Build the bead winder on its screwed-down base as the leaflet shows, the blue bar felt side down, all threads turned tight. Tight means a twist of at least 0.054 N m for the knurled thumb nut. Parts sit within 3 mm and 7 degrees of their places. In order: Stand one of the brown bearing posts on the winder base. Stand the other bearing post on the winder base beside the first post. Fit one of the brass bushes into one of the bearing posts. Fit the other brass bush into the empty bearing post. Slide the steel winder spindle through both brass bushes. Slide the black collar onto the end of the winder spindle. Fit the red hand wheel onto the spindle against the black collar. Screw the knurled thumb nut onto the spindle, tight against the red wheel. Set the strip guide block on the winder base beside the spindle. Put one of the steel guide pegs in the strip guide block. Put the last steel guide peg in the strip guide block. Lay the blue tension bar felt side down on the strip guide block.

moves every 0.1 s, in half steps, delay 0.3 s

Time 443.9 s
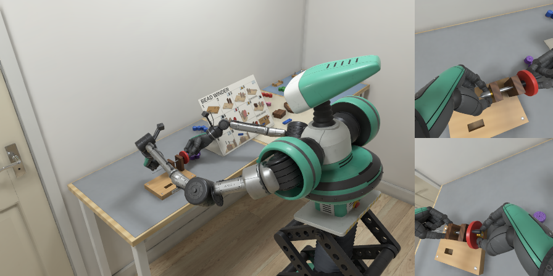C530 R465727604448545427437537568005t513533624i516560625m507545563r490541557l478542551e589706603 L443725582557581514565466432001t517464624i519440625m507455563r490457556l478458550e484696496

Rt500498500i500502500 Lt501502500i501498500
Rt500498500i500502500 Lt501502500i501498500
Rt501495500i500505500m500499501r500500501l501500501 Lt500507500i500495500m500500502r500501501l500501501
Rt502496500i500506500m500498504r500500502l500500503 Lt499508500i499493500m500501506r500501502l501503503
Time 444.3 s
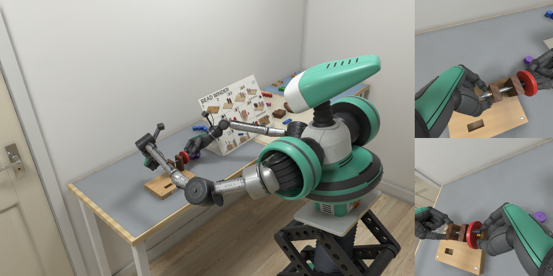C530 R465726604448545427436537568007t512531624i516561625m507544564r490541558l478541552e589706603 L443724583557581514565466432004t516466624i518438626m507455563r490457556l478458550e484696496

Ri500507500m499499507r500501505 Li497496500r500502506l500502504
Rt502499500r500500504l500499503 Lt499504500m499500506r500501504l501502506
R503498501i499501501m499501506l500500503 L497496499t499501500i498500500m499500506r500501507
R521496508i499500501m500501504r500499504l501498504 L487480495r500501505l501500504
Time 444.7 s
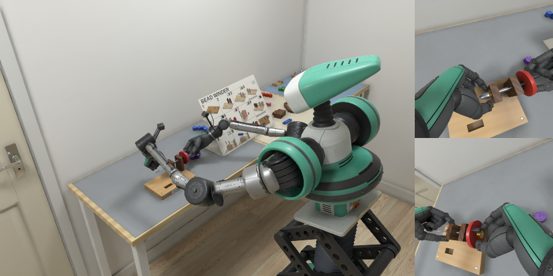C530 R465727603448545427436537568013t513527624i516567625m507543566r490541559l478541554e589706603 L443724583557581514565466432014t516473624i518432626m507456566r490458557l478460552e484696496

R542494512t501505499i500497499 L477460493i499500500m500500502r500501504
R563484490t501500500i500498500r500500502l501500501 L470432491m500500502l500500502
R574470459t501496500i500501500r500500501l500500501e575526526 L474418492503498503500r500500501
R577450442500502500500t500489501i500508501l500500501 L488430483511496510500
